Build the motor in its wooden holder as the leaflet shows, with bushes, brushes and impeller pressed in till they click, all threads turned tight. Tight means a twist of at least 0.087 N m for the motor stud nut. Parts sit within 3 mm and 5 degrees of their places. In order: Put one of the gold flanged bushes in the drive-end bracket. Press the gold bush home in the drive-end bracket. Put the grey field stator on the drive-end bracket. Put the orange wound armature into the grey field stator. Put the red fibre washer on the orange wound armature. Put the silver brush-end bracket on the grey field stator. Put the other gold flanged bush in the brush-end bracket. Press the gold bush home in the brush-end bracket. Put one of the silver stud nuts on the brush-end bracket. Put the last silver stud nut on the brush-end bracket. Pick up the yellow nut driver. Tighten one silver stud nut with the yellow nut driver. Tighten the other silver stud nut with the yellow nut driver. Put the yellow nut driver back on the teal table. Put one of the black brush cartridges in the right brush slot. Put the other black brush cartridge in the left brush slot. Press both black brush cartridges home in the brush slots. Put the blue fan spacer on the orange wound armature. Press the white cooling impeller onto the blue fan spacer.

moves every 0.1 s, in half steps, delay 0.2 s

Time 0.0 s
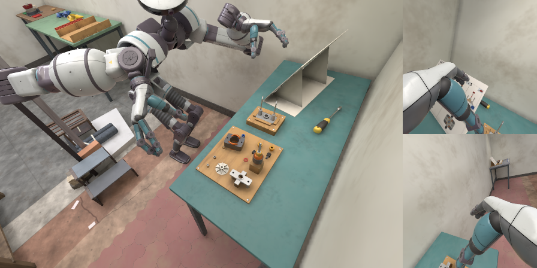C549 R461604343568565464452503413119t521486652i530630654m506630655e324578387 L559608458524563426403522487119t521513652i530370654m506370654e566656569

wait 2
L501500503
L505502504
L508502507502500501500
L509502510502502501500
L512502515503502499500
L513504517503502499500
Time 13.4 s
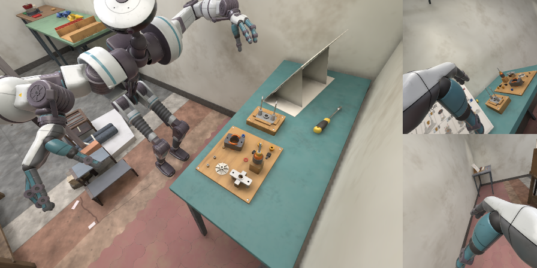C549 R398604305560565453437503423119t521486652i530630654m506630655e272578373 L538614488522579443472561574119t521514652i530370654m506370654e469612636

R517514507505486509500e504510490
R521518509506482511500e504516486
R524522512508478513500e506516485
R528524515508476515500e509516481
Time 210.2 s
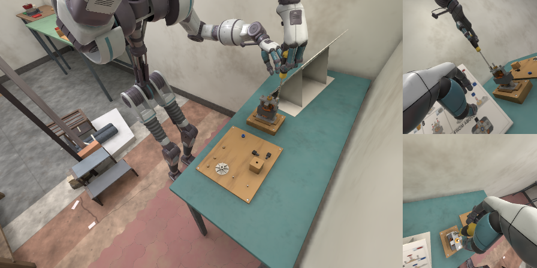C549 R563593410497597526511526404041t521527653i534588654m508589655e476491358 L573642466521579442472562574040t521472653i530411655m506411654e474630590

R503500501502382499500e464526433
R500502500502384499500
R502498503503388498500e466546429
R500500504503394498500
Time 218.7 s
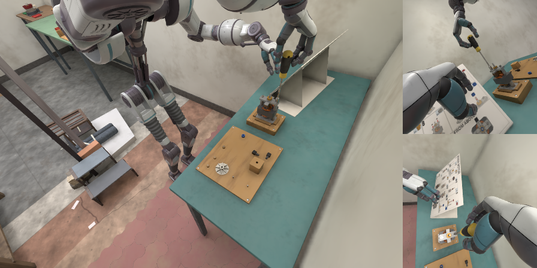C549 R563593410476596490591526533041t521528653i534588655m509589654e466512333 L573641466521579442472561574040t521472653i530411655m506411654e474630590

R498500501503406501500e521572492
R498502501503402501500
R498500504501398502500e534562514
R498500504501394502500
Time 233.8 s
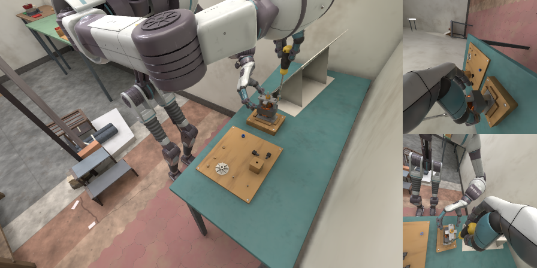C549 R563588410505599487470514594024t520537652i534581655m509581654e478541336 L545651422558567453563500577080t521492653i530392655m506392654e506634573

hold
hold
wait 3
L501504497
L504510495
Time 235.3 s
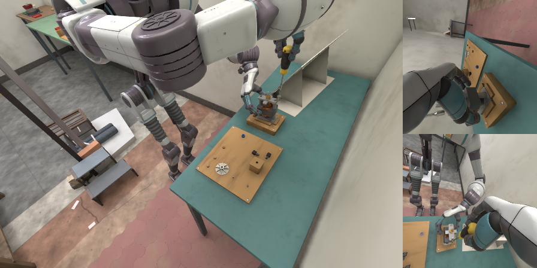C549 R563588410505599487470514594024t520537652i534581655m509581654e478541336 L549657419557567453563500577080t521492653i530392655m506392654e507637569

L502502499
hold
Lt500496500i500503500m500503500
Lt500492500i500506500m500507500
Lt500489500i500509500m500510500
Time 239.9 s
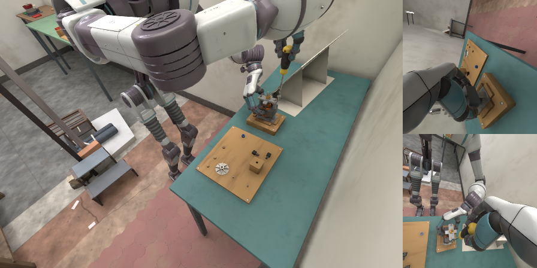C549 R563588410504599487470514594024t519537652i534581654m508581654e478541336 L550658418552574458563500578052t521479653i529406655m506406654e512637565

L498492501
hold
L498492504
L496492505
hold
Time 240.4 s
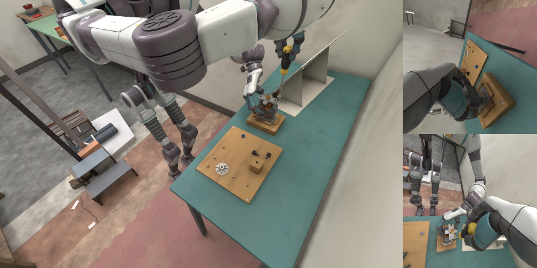C549 R563588410504599487470514594024t519537652i534581654m508581654e478541336 L550658418552574458563500578052t522479653i529406655m507406655e512637565

L493494504
hold
hold
hold
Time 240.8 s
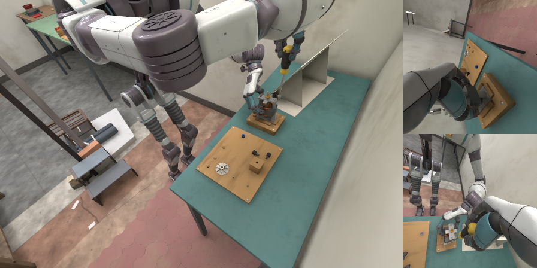C549 R563588410504599487470514594024t519537652i534581654m508581654e478541336 L550658418552574458563500578052t523478653i529406655m507406655e512637566

hold
Lt500475495i500516497
hold
hold
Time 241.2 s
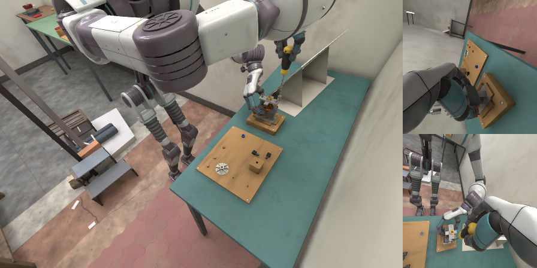C549 R563588409504599487470514594024t519537652i534581654m508581654e478541336 L550658418552574458563500578052t523478653i529406655m506406655e512637565

hold
L495494503
L495496503
L497498502
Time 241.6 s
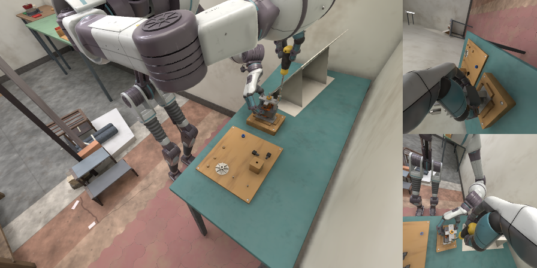C549 R563588409504599487470514594024t519537652i534581654m508581654e478541336 L550658418552574458563500578052t523478653i530406655m506406655e512637565

L498498501
L498500501t499475495i500515497
L500502500t499481497i500512498m500507498
Lt500494499i500504499m500502499
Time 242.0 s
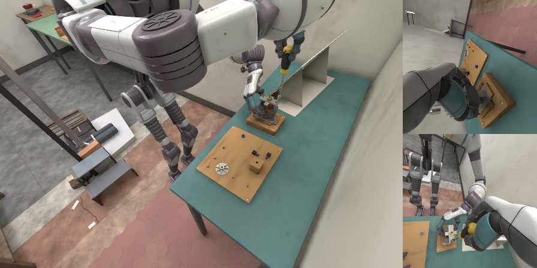C549 R563588410504599487470514594024t519537652i534581654m508581654e478541336 L550658418552574458563500578052t522478653i530406655m506406655e512637565

Lt501500500i500499500m500499500
Lt500501500
Li500499500m500499500
Lt500501500m500499500
Lt500502500i500497500m500497500
Lt500507500i500493500m500494500
Lt500509500i500491500m500491500
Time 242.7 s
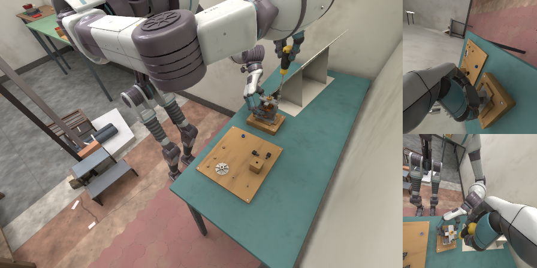C549 R563588410504599487470514594024t519537652i534581654m508581654e478541336 L550659418552574458563500578058t522481653i530403655m506403655e512637565

Lt499508500i500492500
Li500496500
hold
hold
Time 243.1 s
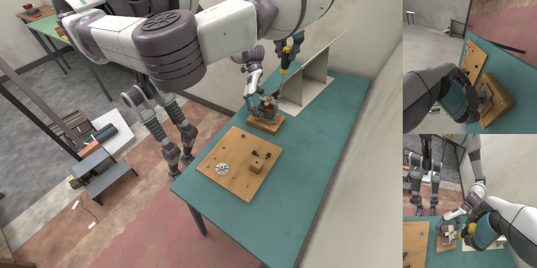C549 R563588410504599487470514594024t519537652i534581654m508581654e478541336 L550659418552574458563500578076t522491653i530394655m506394655e512637565

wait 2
L497494502
L493488507
L486480511e495496508
L482472516e494494513
L475466520m499500500
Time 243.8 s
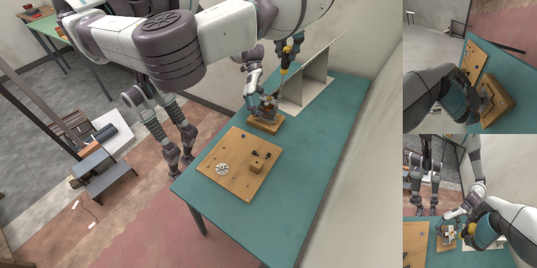C549 R563588410504599487470514594024t519537652i534581654m508581654e478541336 L549657419552574458563500578076t522491653i530394655m506394655e512637566

L474464523
L474464530
L475464539499498503500t500499500
L483464553495494508500
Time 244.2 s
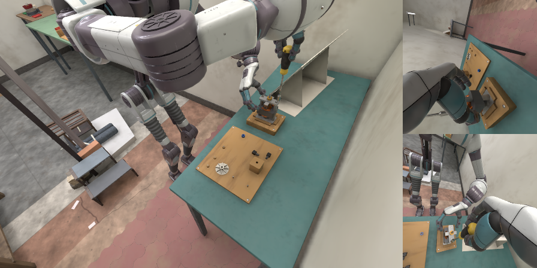C549 R563588410504599487470514594024t519537652i534581654m508581654e478541336 L544650423552574458563500578077t521491653i530394655m506394655e511633571

L491466562491488512500e458460566
L506472567488482519500e442464566
L514480564484480524500e431474559
L522486559483478527500
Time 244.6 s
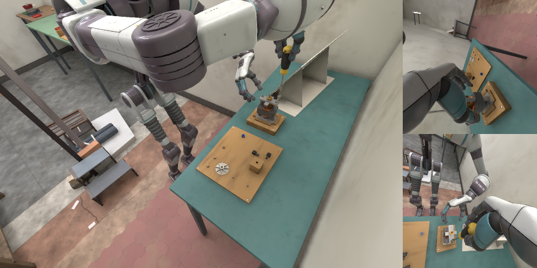C549 R563588410505599487470514594024t519537652i534581654m508581654e478541336 L542643434550576458558507581076t521490653i530394655m505394655e503625584

Ri497481494 L526492554483476527500
L532492548482474528500
L533496546482474528500
L533498543482474528500
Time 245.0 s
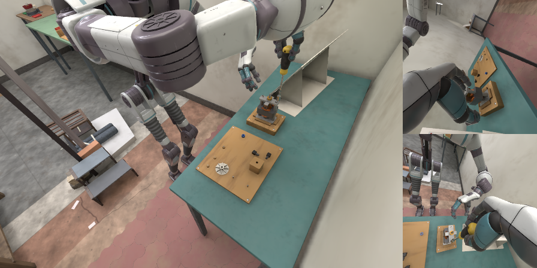C549 R563588410505599487470514594024t519537652i533581655m508581654e478541336 L546640447540580456539529588076t521490653i530394655m505394655e490623592

L535500542482474525500t500499500i500502500m500502500
L537502538482476525500t500495500i500505500m500505500
L539502537482476525500t500492500i500508500m500509500
L544502537483476527500t500490500i500510500m500511500
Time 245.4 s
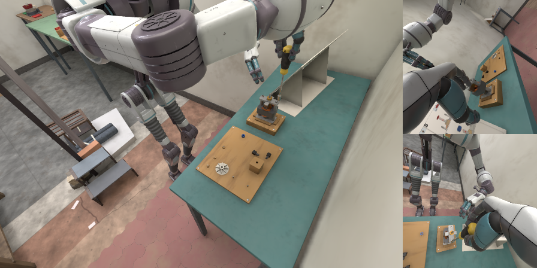C549 R563588410505599487470514594024t519537652i533581655m508581654e478541336 L552640454534581453519544588075t522490653i530395655m505395655e478626593

L547502535483476527500t500489500i500511500m500511500e465526484
L552504531483476527500t500490500i500510500m500505500e477526481
L556506529482476525500t500492500i500505500m500505500e484524482
L555508525486478523500t500498500i500503500
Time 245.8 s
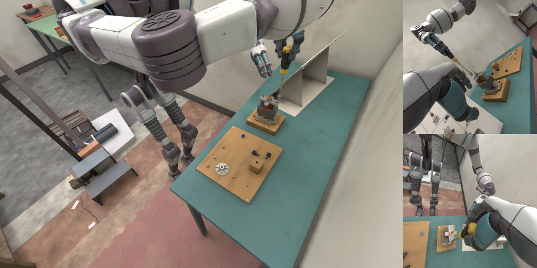C549 R563587410505599487470514594024t519537652i533581655m508581654e478540336 L561640461526581447495556583050t522478654i530407655m505408655e471630590

L553506517487482517500t500501500m500501500
L539504509493488511500t500496499i500505499m500502499
L524504504495492508500t500499500i500501500m500501500
L511500503t500496500i500502500m500502500
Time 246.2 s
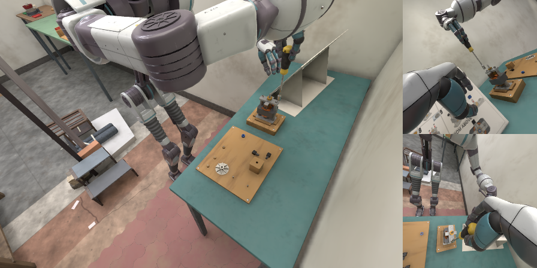C549 R563587410505599487470514594024t519537652i533581655m508581654e478541336 L572641465522579443475561575043t522474654i530411655m505411655e472633588

Lt499500500i500498500m501500500
Li500499500
Lt500501500m500499500
Lt500501500
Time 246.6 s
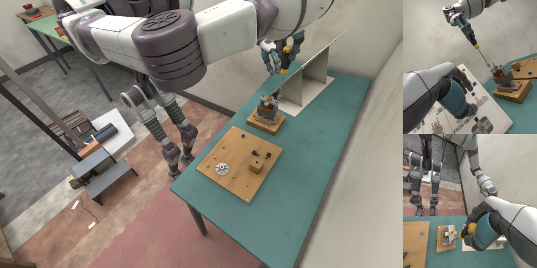C549 R563588410505599487470514594024t519537652i533581655m508581654e478541336 L574642466521579442472561574040t521472653i530412654m506412654e472633587

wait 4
R496496493501502502500e495494496
R493492485506504501500e484496486
R486488473510508501500
R477490462513512502500
R468492456517514501500
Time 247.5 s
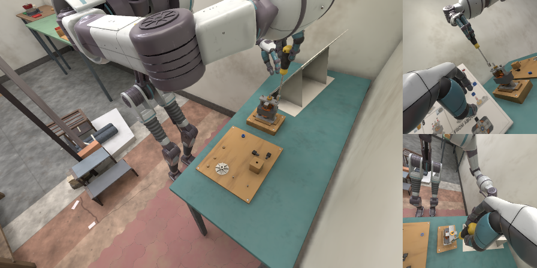C549 R562586408504599489471512595024t519537652i533581655m508581654e476540333 L574642466521579442472562574040t521472653i530412654m506411654e472633587

R465494454520516502500e440528445
R461500459523518503500e435532444
R457504465523520503500e429538445
R455508473525520503500e426546449
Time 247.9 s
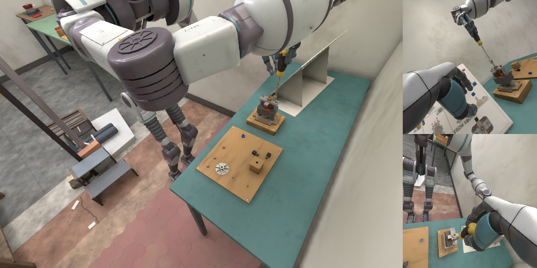C549 R555585400502600501482500598024t519537652i533581655m508581654e464546322 L573642466521579442472562574040t521472653i530412654m506411654e472633587

R460510480528522504500e428548455
R468518489530522503500
R478520495528522504500
R489522497525520503500
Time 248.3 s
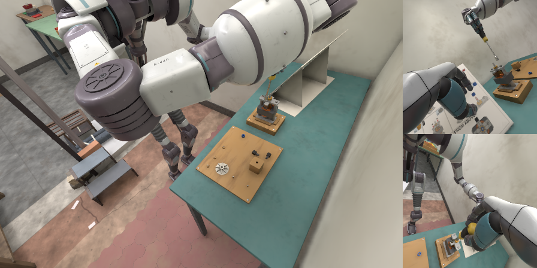C549 R547587396502598518497482598024t519537652i533581655m508581654e450555313 L573642466521579442472562574040t521472653i530412654m506411654e472633587

R500520496523518503500
R504518495517512501500
R506514494510508501500t503530490m500483493
hold
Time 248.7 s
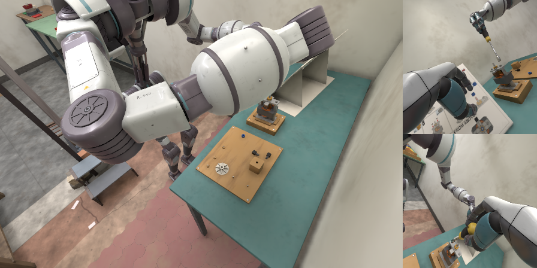C549 R545591396504594534510465593024t519537652i533581655m508581654e442565310 L573642466521579442472562574040t521472653i530412654m506411654e472633587

hold
hold
hold
R500500500
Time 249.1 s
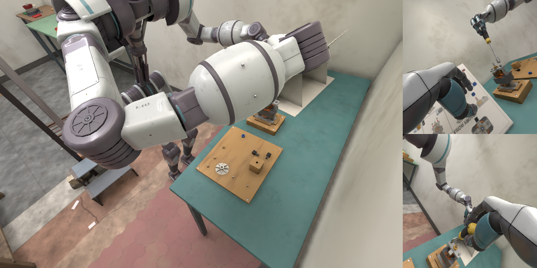C549 R546592395504593537512463592024t519536653i533580655m509581654e441566310 L574642466521579442472561574040t521472653i530412654m506411654e472633587

hold
hold
Rt503530490i498483494m500484494
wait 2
R500504500501490494500
R500508500502480487500e513512506
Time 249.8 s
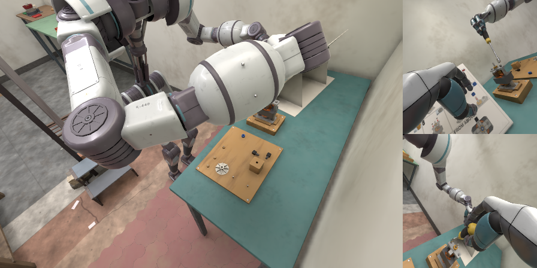C549 R546592395504593537512463592024t519536653i534580654m510581655e442566310 L574642466521579442472561574040t521472653i530412654m506411654e472633587

R501512502502480487500
R500512500500486493500
R500510500500492496500t503529490m499485493
R498510501
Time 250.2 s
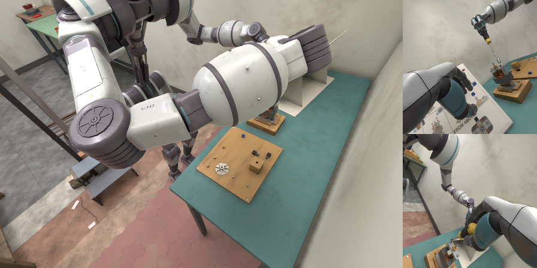C549 R546594395507592538499462592024t519536653i534580654m510581655e444569311 L574642466521579442472561574040t521472653i530412654m506411654e472634587

R498506501
R500502500
Rt504530489m498484493
R502500503
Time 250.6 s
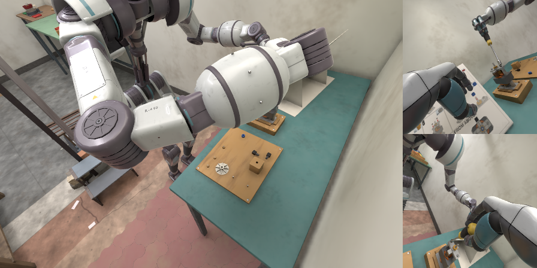C549 R546595395507592538497462593024t519536653i534580654m510581654e444570311 L573642466521579442472561574040t521472653i530412654m506411654e472633587

R500500507
R501500509t504532489i497482494m499483493
R503502512498500501500
R507500515497500502500 L500500500
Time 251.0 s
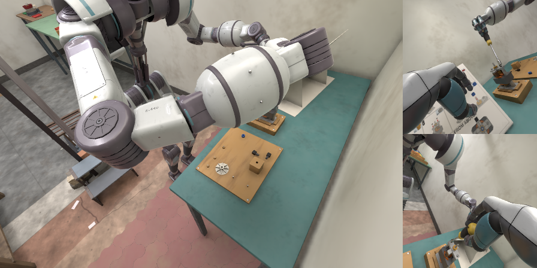C549 R546595396507592538497462593024t519536652i534580654m509581654e444570312 L573642466521579442472561574040t521472653i530412654m506411654e472633587

R513496525493500507500
R516492534486502511500e538460516
R520484540480502513500e546442521
R518486545476504510500e550440524
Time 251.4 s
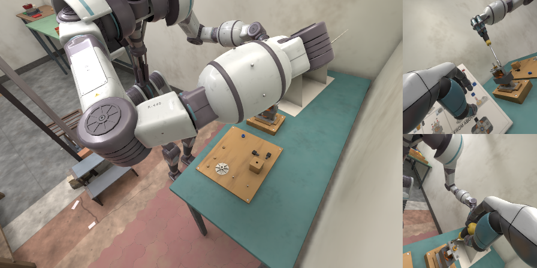C549 R547595399504594534498466594024t519536652i533580654m509581654e450565314 L573642466521579442472561574040t521472653i530412654m506411654e472633587

R514486550475504508500e549442526
R510488550474504507500e545440527
R505490551474504504500e537438526
R501492551475506501500e532440525
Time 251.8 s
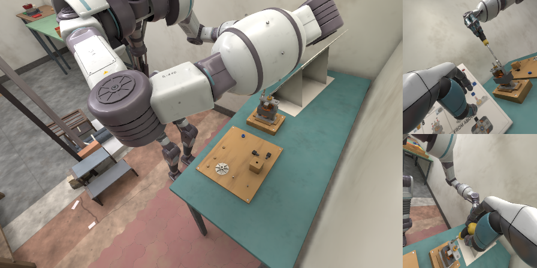C549 R550592407497599517502483599024t519536652i533580654m509581654e460553319 L573642466521579442472561574040t521472653i530412654m506411654e472633587

R495492550476506499500e526440524
R492494547476506496500
R492498533482504494500
R494502520488502496500
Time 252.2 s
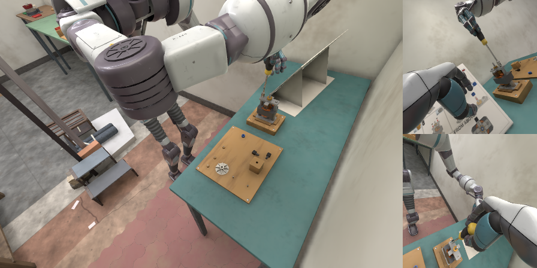C549 R550591418497600496507504600024t519536652i533580655m509581654e466540324 L573642466521579442472561574040t521472653i530412654m506411654e472633587

hold
hold
hold
hold
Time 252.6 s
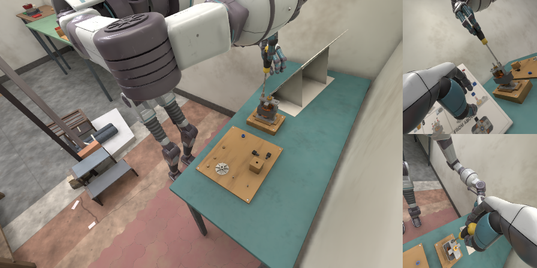C549 R549591420499600491508510599024t519536652i533580654m509581654e467537326 L573642466521579442472562574040t521472653i530412654m506411654e472633587

hold
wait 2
R500504500t505532489
R500508500t504524493i498486496m499487495
Rt501508498i499495498m500495498
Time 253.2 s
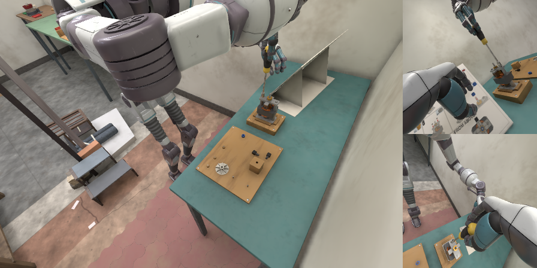C549 R550591420499600491508509599024t519536652i533580654m509581654e467537326 L573642466521579442472561574040t521472653i530412654m506411654e472633587

Rt499500500i500501500m500501500
Rt499500500
Rt499500500i500501500m500501500
Rt500500499m500501500
